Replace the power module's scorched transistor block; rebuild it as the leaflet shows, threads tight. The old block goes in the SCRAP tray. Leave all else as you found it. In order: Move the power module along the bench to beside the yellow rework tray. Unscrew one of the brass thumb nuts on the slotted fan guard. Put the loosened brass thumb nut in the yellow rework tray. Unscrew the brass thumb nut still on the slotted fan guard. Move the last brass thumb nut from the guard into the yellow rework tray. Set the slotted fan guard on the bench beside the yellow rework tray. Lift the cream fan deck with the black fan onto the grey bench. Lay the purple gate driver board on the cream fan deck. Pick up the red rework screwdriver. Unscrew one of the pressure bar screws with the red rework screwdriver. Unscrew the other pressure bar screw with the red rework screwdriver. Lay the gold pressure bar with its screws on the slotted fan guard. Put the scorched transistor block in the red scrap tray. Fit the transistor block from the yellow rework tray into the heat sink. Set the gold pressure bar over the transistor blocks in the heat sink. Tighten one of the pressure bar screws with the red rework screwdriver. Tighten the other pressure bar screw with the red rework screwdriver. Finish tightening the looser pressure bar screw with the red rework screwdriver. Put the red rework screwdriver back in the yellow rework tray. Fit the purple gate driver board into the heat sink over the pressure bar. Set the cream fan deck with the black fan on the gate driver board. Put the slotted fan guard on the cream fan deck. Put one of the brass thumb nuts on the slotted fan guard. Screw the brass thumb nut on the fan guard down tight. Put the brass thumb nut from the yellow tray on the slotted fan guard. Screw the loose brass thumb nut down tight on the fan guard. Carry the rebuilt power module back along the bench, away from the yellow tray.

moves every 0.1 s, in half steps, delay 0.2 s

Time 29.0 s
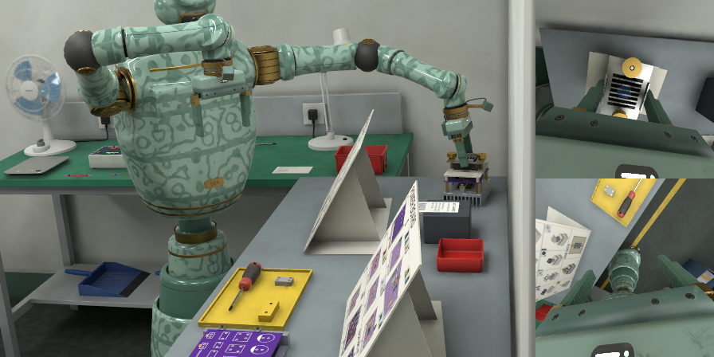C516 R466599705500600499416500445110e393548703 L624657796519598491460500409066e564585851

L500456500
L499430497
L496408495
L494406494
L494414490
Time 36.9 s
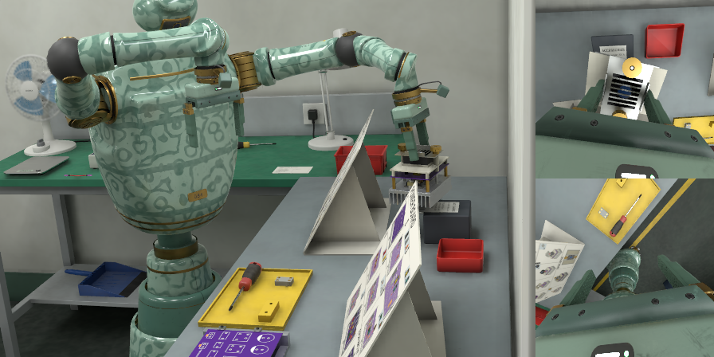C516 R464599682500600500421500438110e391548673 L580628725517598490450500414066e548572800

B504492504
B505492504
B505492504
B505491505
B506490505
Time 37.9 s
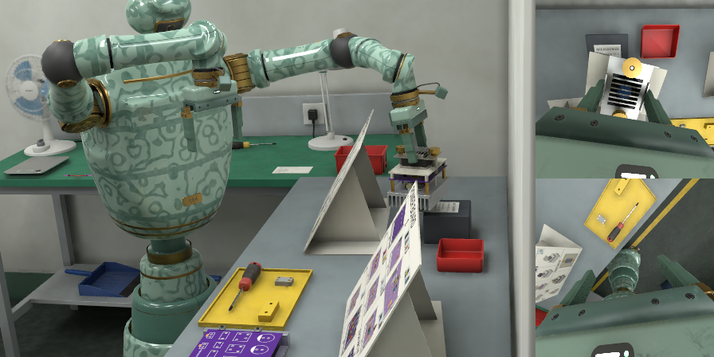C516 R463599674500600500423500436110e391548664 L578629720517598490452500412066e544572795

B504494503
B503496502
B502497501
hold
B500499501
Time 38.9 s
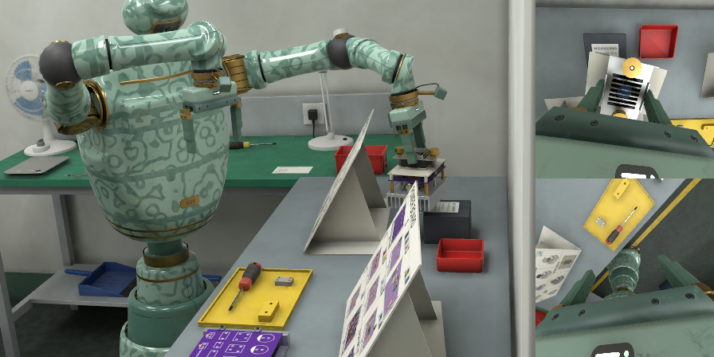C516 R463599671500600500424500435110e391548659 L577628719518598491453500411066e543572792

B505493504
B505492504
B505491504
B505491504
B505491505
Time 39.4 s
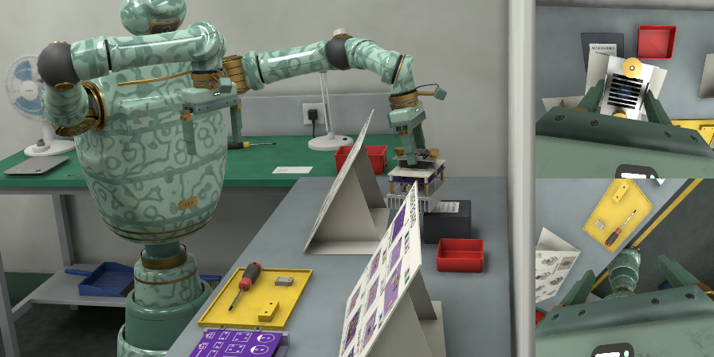C516 R463599668500600500425500434110e391548655 L577629717518598491454500411066e541572790

B505491505
B505491505
B505491504
B505492504
B504493503
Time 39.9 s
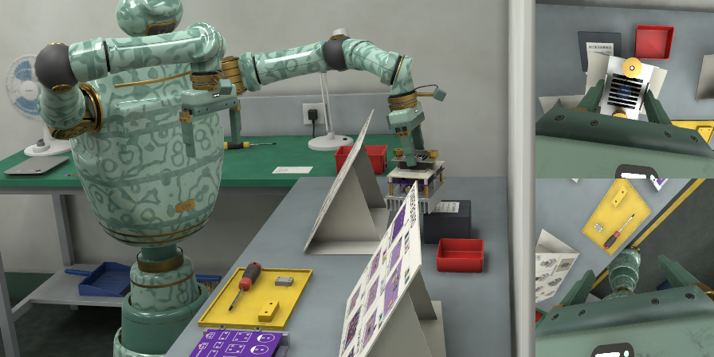C516 R463599663500600500426500433110e392548650 L576629715518598491456500410066e539572787

B504494503
B503495503
B502496502
hold
B501499500
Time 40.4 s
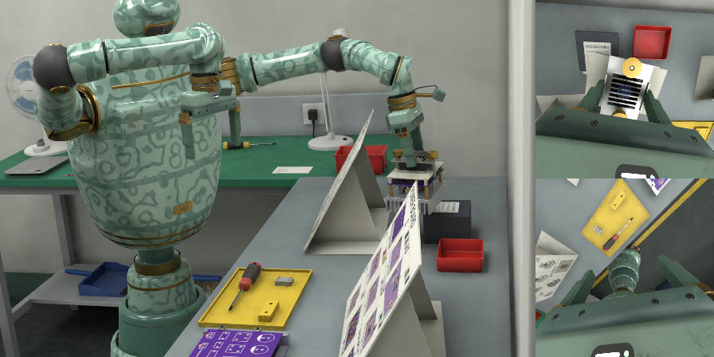C516 R463599660500600500427500432110e392548645 L576628713518598491457500410066e538572785

hold
B501498501
B502496502
B503495503
B503494503
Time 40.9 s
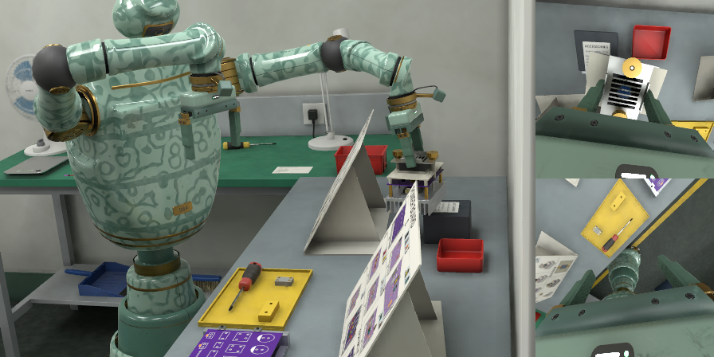C516 R463599659500600500427500432110e392548644 L575629712518598491457500410066e537572784

B504493503
B504493504
B505492504
B505491504
B505491505
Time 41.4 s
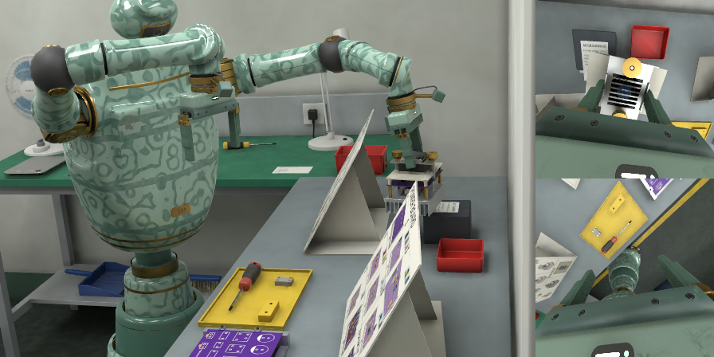C516 R463599656500600500428500431110e392548641 L575628710518598492458500409066e536572782

B505491505
B506491505
B505491504
B505492504
B504493504
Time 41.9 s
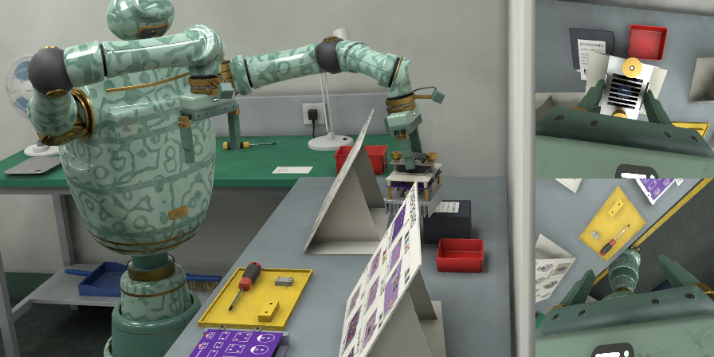C516 R464599652500600500429500430110e393548635 L574628708518598492460500408066e534572779

B504494503
B503495502
B502496502
B501497501
hold
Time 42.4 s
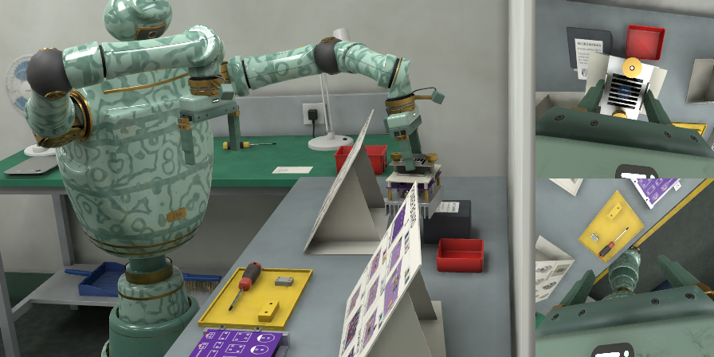C516 R464599649500600500430500429110e393548631 L574628706518598492461500408066e533572777

B501499501
B501498501
B502497502
B503496502
B503494503
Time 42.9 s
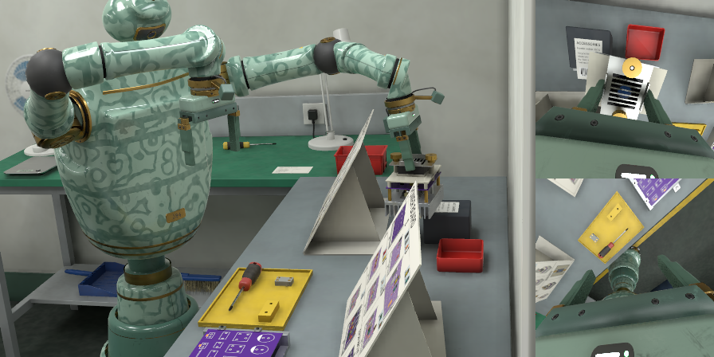C516 R464599648500600500430500428110e393548630 L574629706518598492461500408066e532572776

B504493503
B504492504
B505492504
B505491505
B505491505
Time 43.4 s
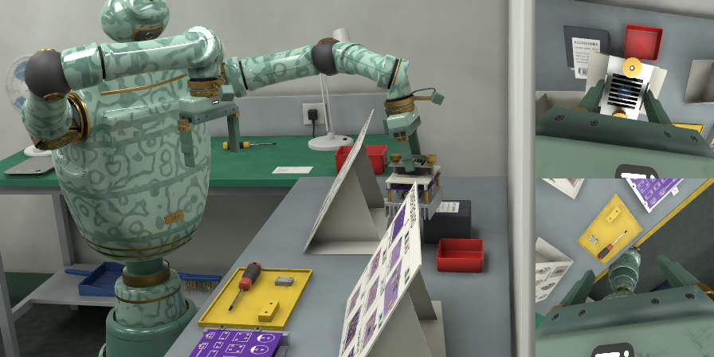C516 R464599645500600500431500428110e393548626 L573628704518598492462500407066e531572774

B505491504
B506491504
B505491504
B505492504
B504493504
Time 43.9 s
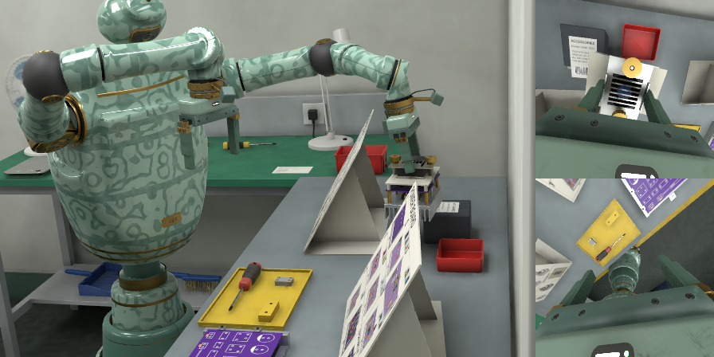C516 R464599641500600500432500427110e394548621 L572628701519598493464500407066e530572771

B504494504
B503495503
B502496502
B501497501
hold
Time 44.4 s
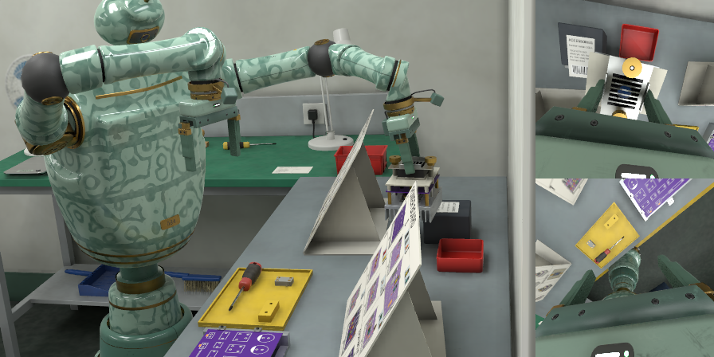C516 R465599638500600500433500426110e395548617 L572628700519598493465500406066e528572768

B501499500
B501498501
B502497502
B503496502
B503495502
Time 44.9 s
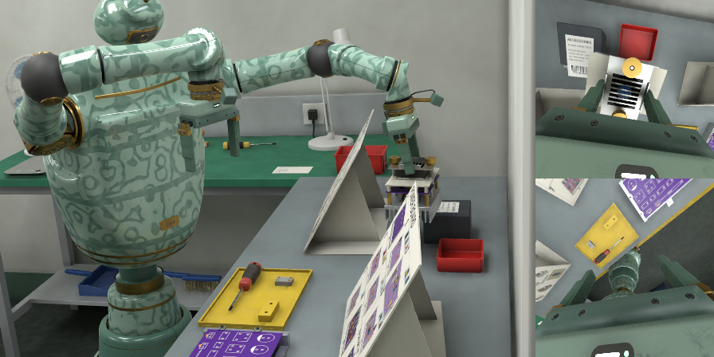C516 R465599637500600500433500425110e395548616 L572629699519598493465500406066e528572768

B503493503
B504492504
B505491505
B506491505
B506491504
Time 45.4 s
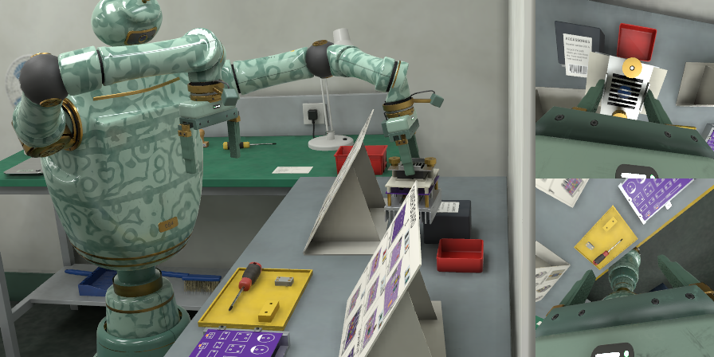C516 R465599634500600500434500425110e395548612 L571628698519598493466500406066e527572766

B505491504
B505491505
B505491505
B505492504
B504493503
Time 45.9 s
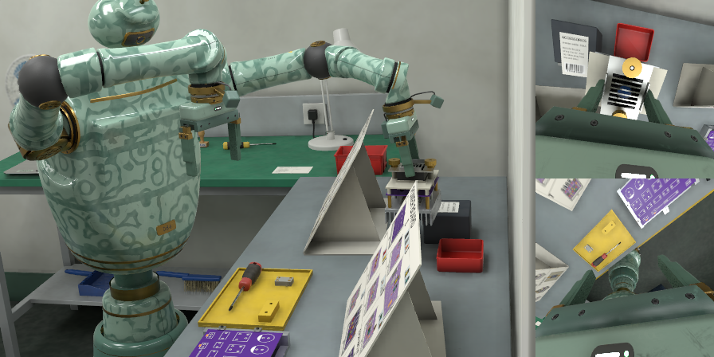C516 R466599630500600500435500424110e396548607 L571628695519598493468500405066e525572762

B504494503
B503495503
B502496502
B501497501
hold
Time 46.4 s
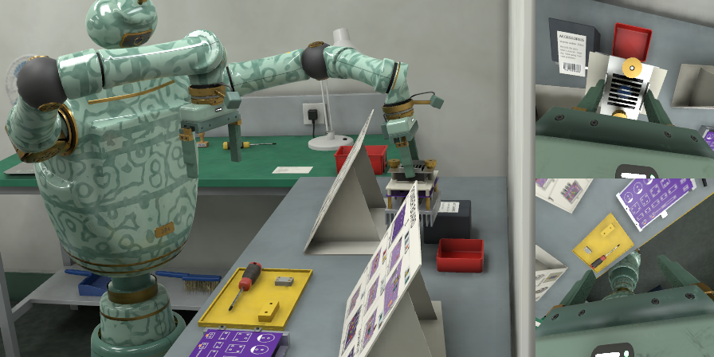C516 R466599627500600500436500423110e397548603 L571628693519598494469500405066e524572760

B501499500
B501498501
B502497502
B503496502
B503495503
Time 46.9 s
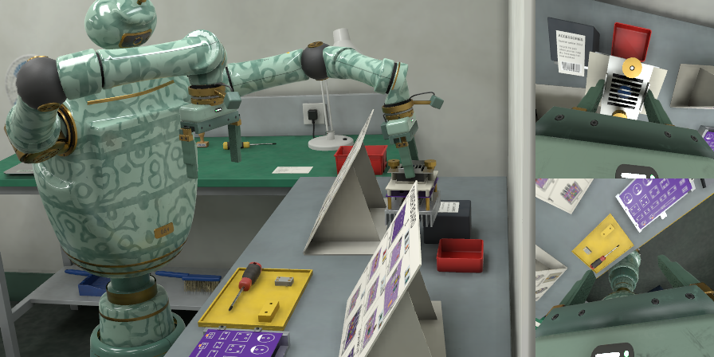C516 R466599626500600500437500423110e397548602 L571629693519598494469500405066e524572759

B503493503
B504492504
B505492504
B506491505
B506491505
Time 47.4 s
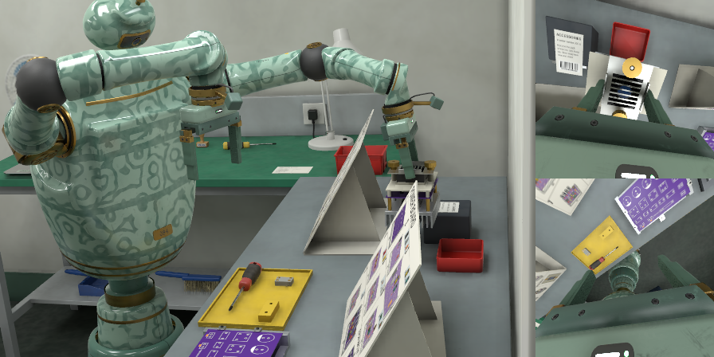C516 R467599623500600500437500422110e398548598 L570628691519598494470500404066e523572757

B505491505
B505491504
B505491504
B505492504
B504493504
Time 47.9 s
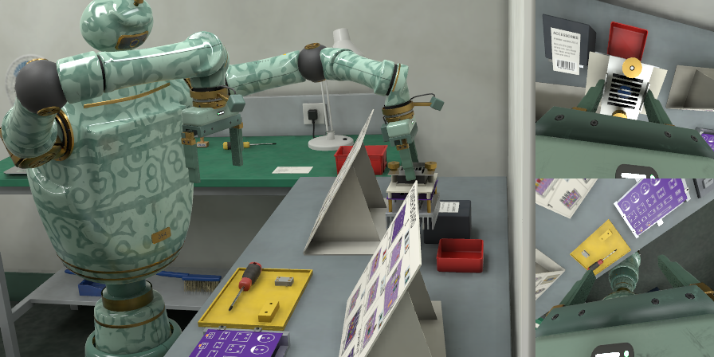C516 R468599619500600500439500421110e399548593 L570628689519598494472500404066e521572754

B504493503
B503494502
B502496502
hold
B501499501
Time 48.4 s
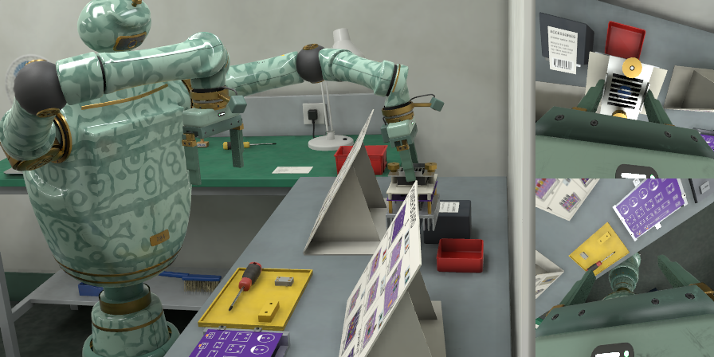C516 R468599615500600500440500420110e400548589 L570628686519598495473500404066e520572751

hold
B501498501
B502496502
B504494503
B504492503
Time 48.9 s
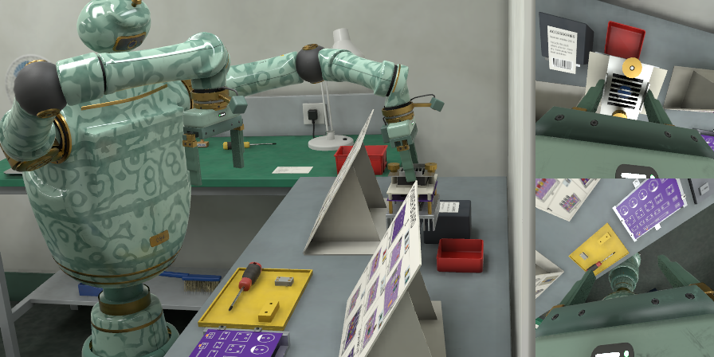C516 R469599615500600500440500420110e401548588 L570629686519598495474500404066e520572751

B505491504
B506490505
B507489506
B507487507
B508486507
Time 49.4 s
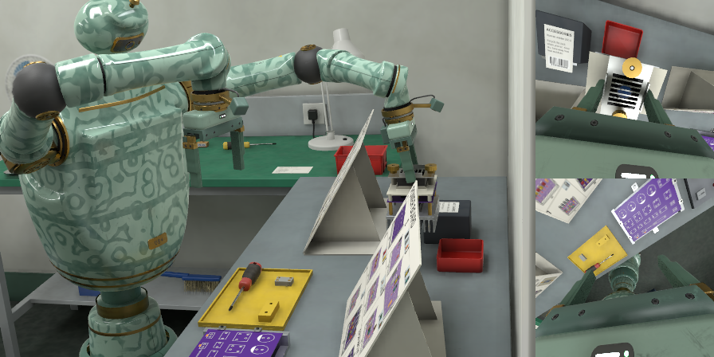C516 R469599611500600500441500419110e402548583 L569628684519598495475500403066e519572747

B508486507
B509485507
B509485508
B509485508
B509485507
